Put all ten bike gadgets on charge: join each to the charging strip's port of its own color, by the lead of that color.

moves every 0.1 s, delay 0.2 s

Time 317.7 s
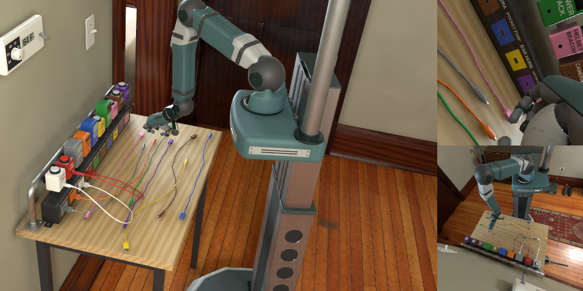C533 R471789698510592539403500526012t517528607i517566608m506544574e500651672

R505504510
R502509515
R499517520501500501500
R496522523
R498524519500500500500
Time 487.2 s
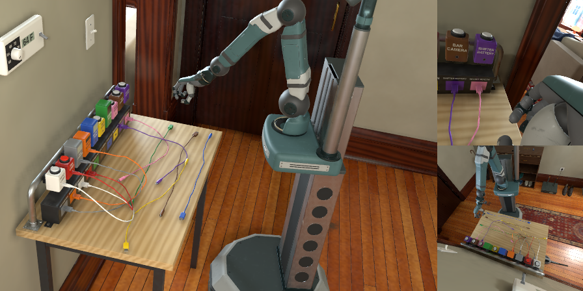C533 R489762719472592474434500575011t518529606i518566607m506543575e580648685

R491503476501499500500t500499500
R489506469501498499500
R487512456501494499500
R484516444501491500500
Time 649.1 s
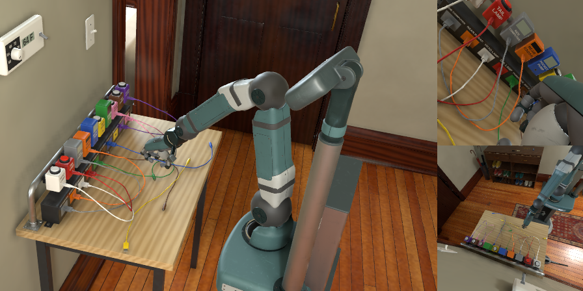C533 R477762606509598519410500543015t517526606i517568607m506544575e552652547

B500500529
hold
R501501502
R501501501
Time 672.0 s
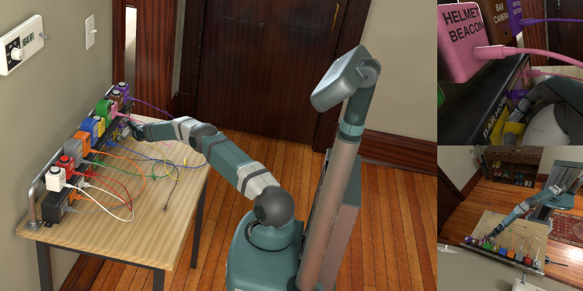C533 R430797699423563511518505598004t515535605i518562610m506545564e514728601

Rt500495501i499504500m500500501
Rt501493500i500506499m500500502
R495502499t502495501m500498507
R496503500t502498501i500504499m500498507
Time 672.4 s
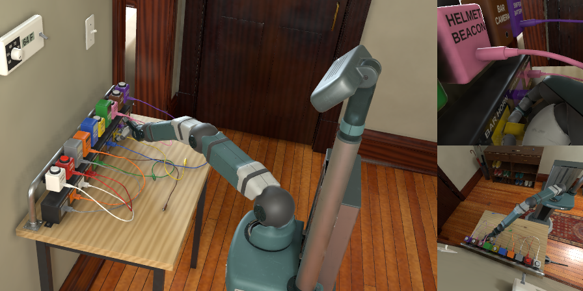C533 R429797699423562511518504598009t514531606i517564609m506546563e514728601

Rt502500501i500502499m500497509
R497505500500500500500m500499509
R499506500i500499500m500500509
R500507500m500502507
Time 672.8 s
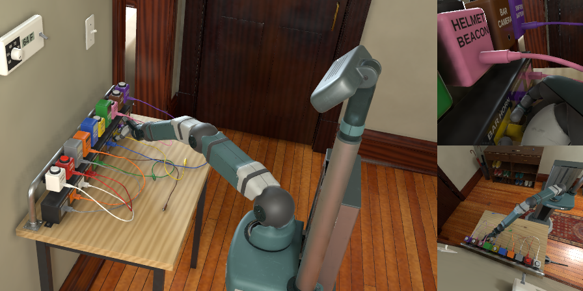C533 R429796699423562512518504598012t517528606i517568607m506542570e514728600

R501508500i500498500m499503506
Rm499503506
hold
R499506499m500502504
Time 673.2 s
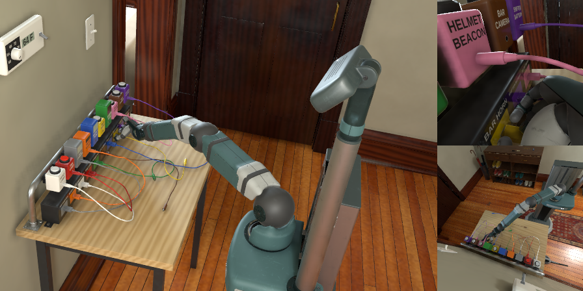C533 R430796699423563512518503598012t517528607i517567607m506543576e514727601

R502507499500500500500
R506507498501500499500m500501502
R511507497501500498500m500501502
R513506496501500498500m500501501
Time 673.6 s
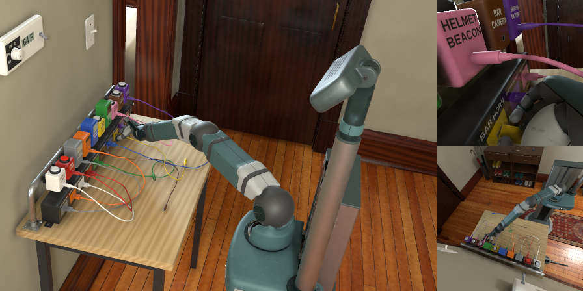C533 R431796699423563512518503598012t517528606i517567607m506544577e514726601

R512505497501500498500
R510503498501500499500m500499499
Rm500499498
Rm500499498
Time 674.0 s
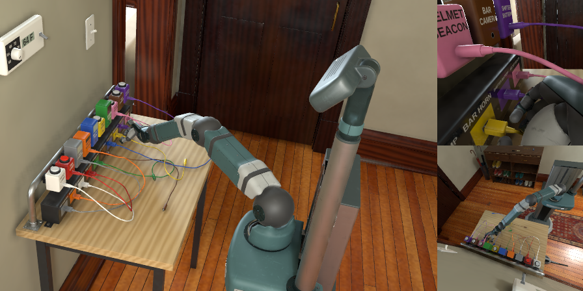C533 R436798698425565513518501598013t517528606i517566607m506545579e516722601

hold
Rm500500498
Rm500500498
Rm500499498
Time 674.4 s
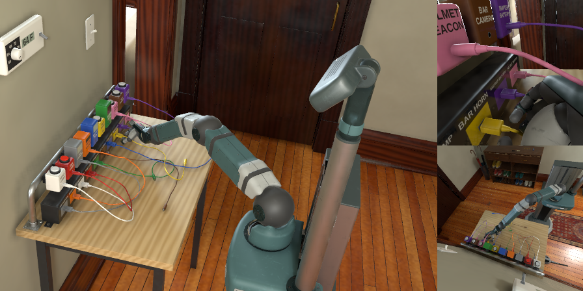C533 R437798698425565513518500598012t517528606i517566607m506544577e516721601

Rm500499498
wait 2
Rt500505500i500496501
R499501500
Ri500495500
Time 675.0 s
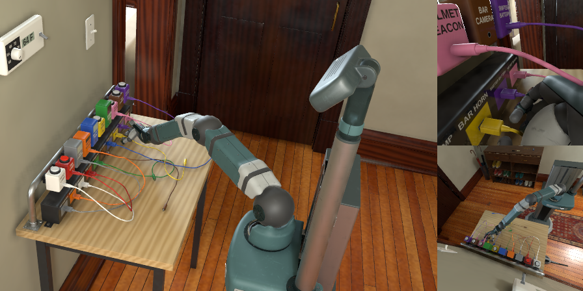C533 R437798698425565513518500598012t517528606i517566607m506544574e516721601

Ri501495500m500500501
hold
Rt500501500
Rt500502500
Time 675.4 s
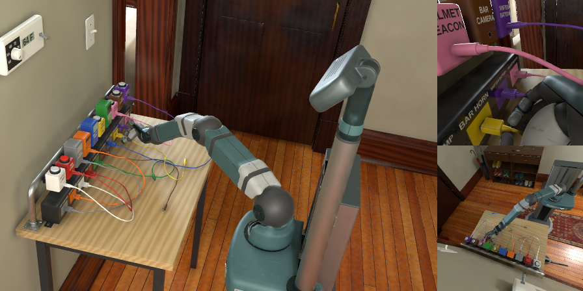C533 R436798698425565513518500598004t517533607i518561608m506543574e516721601

Rt501501499i501496498m500500499
Rt501501500i500499500m499500500
Rt500502498i500496498m500500499
Rt500501500i499501500m500500501
R499502500
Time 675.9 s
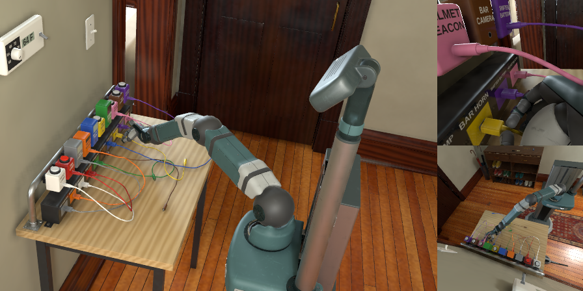C533 R436798698425564513518500598000t518535606i519557607m506544574e516721601

R497501501
R494501501500499500500
R492500501
R491500500i500501501
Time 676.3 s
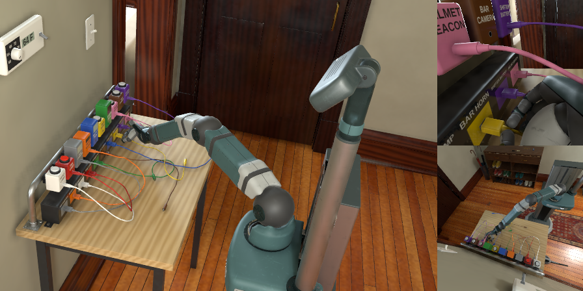C533 R436798698425564513518501598000t518536606i518558607m506543574e516722601

R490500500500499500500t501499501
R490500500
Rt501501500i500499501m500500499
Rt501503499i500497500m500500497
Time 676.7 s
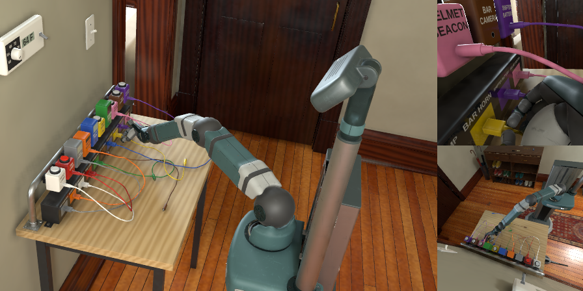C533 R435798698425564513518501598000t517536605i519558606m506543574e516723601

R494501500t501506498i501495499m500500497
R497500499m500500497
R501501499m500500497
R502501499501500499500t501503499m500500497
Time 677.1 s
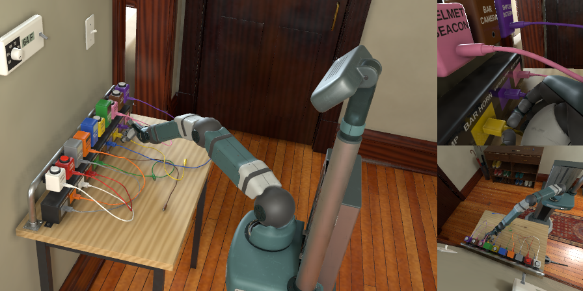C533 R435798698424564513518501598000t517537605i519556605m506544572e515722601

R502502499i500497500m500500497
R502502500t501501500i500498500m500500497
R501502500m500500497
hold
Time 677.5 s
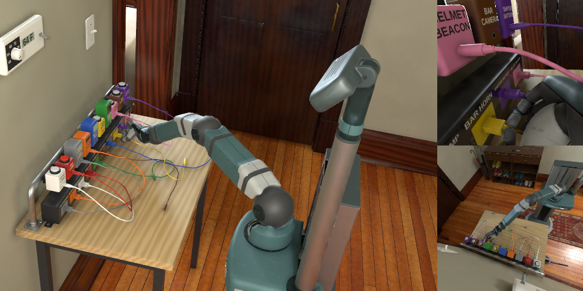C533 R435797698425564513517500599000t518539605i519557607m506544568e516721601

R501501500t499500500i500499500m500500501
hold
Rt500498500i500502500m500500502
R499501500t500494502i499506501m500501504
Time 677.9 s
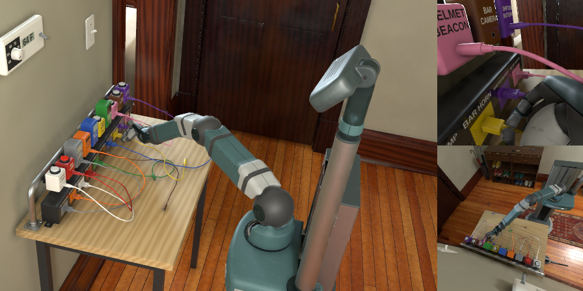C533 R436798698425565513517500599000t518538606i519556607m506544566e516721601

Rt500491501i499509501m500500504
Rt499492500m500501504
Ri499504500m500500502
Rm500499504
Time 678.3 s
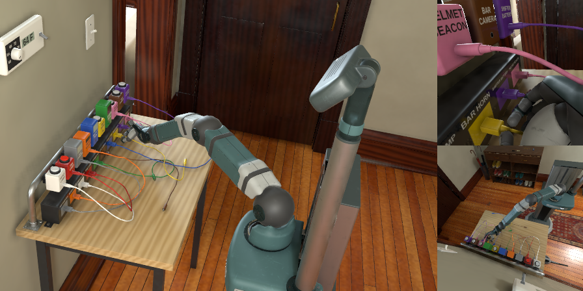C533 R436798698425565513517500598005t518533607i518562608m506544570e516721601

Rm500499504
hold
R502496500m500500502
R505491498
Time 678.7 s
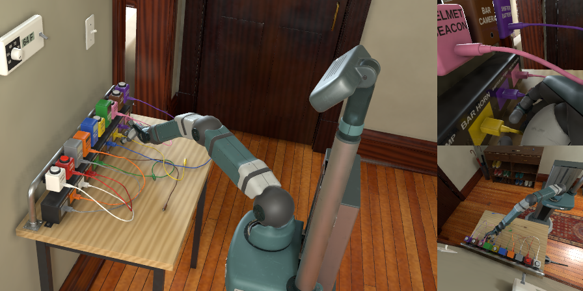C533 R436798698425565513517500598011t517528606i517566608m506543574e516721601

R504488488500500501500
R501491476500499501500m500501499
R497495467500498501500
R494499464500497501500
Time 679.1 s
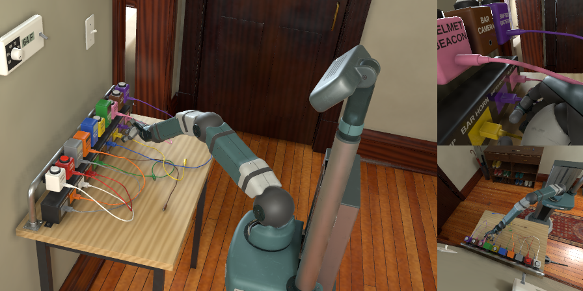C533 R438794696425564514518500598012t517528606i517566608m506543576e517716600

R491505471500497500500
R489511480500497500500
R489515490
R491514497
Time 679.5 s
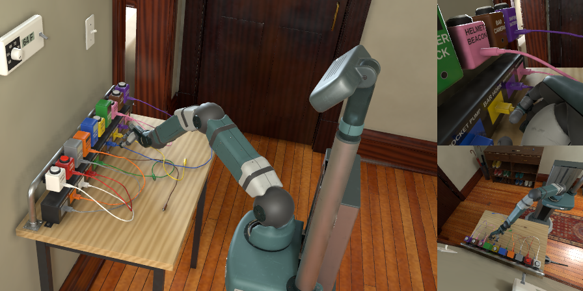C533 R436793683423563511514500599012t517528606i517566608m506544575e515706596

R495508500
R498504500500500500500
hold
hold
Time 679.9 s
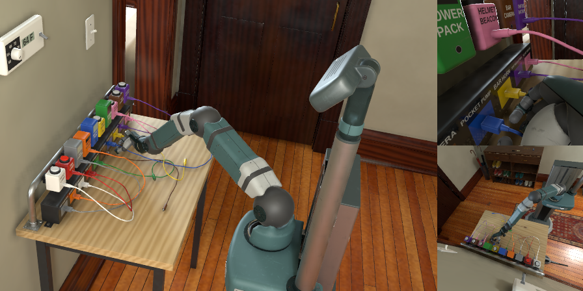C533 R433798681423563509512500599012t517528606i517566608m506544574e513710596

hold
Rm500499500
hold
R499501500
hold
Rm499500500
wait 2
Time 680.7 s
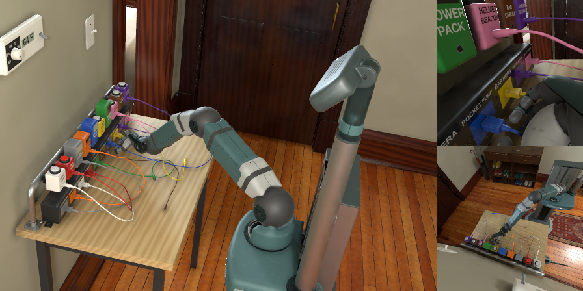C533 R433798681423563509512500599012t517528606i517566608m506543574e513710596

Rt501505500i501494499m500501500
hold
Ri501495500
Rt500502500i500496500
hold
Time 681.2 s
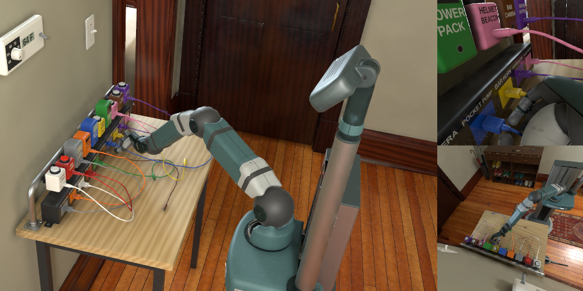C533 R433798681423563509512500599005t518532606i518561608m506544574e513710596

Rt500502500
Rt500499500
Rt500503498i501495498m500500499
Rt500500499i500498499m500500501
Rt500505498i501495498m500500499
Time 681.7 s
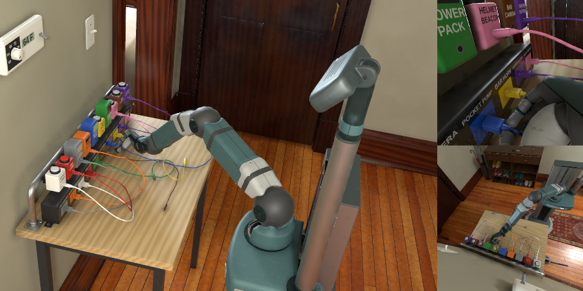C533 R433798681423563509512500599002t518534606i518558608m506544574e513710596

R501501500t500501501i500502501m500500501
hold
Rm500500502
hold
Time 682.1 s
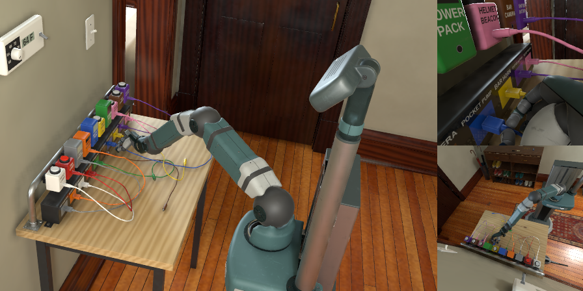C533 R433798681423563509512500599000t518537605i519557607m506543573e513710596

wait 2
R497501500
R495501501m501500500
R493501501500499500500
R492499501
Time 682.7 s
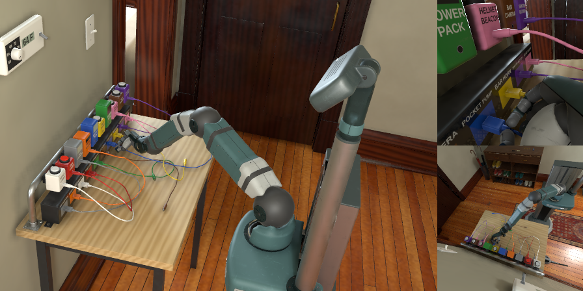C533 R432798681423563509512500599000t518536606i519558608m506543575e513710596

R491499501
R490500500
Rt500499500m499500500
Rt500502499i500499501m499500499
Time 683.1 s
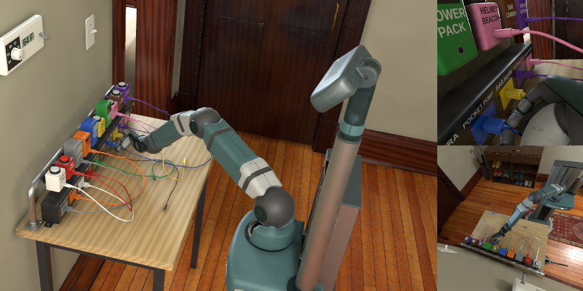C533 R432798681423563509512501599000t518536606i519558606m507543574e513711596

R492500500t501504498i501497500m500500497
R494500500t501506497i501495499m500500497
R497500499m500500497
R500500499m500500497
R501501499500500499500m500500497
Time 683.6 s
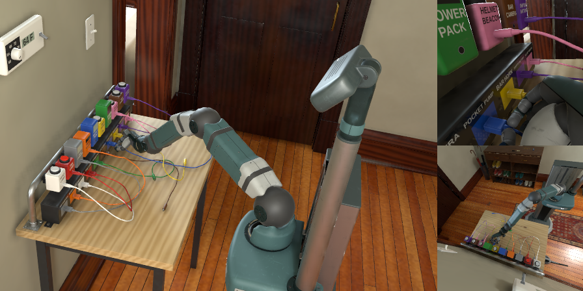C533 R432798681423563509512501599000t518538605i519557605m506544572e513711596

R500501499t500503499m500500497
R500501499t500502500i500497500m500500497
Rt500501500i500498500m500500497
Rm500500497
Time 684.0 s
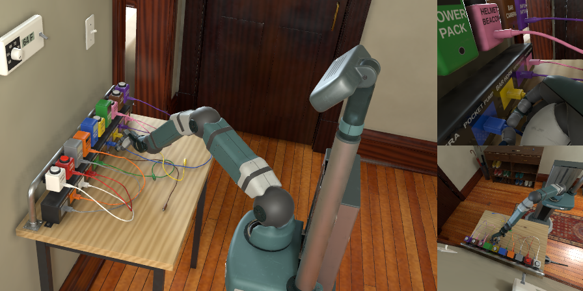C533 R432797681423563509512500599000t518539605i519557606m506544568e513710596

Rt500501500i500499500m500500499
Rt500500501m500500501
Rt500499500m500500502
R500502500t500496500i500503500m500500505
